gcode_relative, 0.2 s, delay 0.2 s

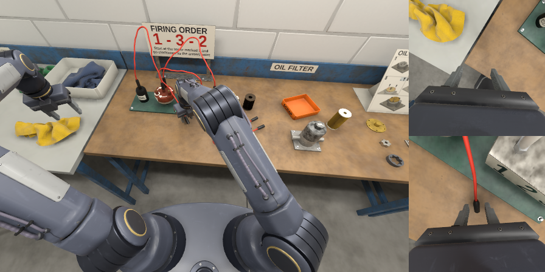R 590 89 35, 13 8 -99, 52 -85 0, 36. L 469 515 208, 14 6 -99, 39 -92 0, 66. Base. Head 0 56. Camera 44 3 699, 55 0 -83, 0 -100 0

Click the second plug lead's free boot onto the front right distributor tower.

T1 G91 G1 X0.2 Y0.2 Z-2.1
